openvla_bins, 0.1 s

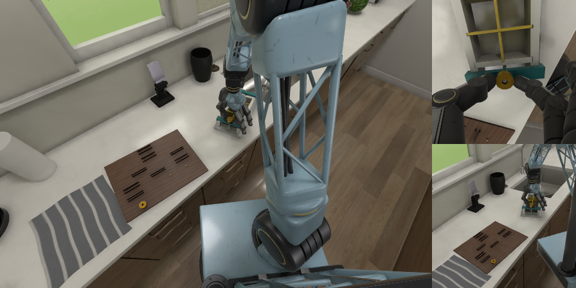R 68 -128 879, -1 55 83, 82 48 -31, 25, tips 0 -25 175, 30 100 174, 0 24 178, -30 100 174. Camera 1676, 0 -56 -83

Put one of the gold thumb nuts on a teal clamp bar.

128 128 128 127 149 160 18 128 128 128 128 128 128 128 128 128 128 128 128
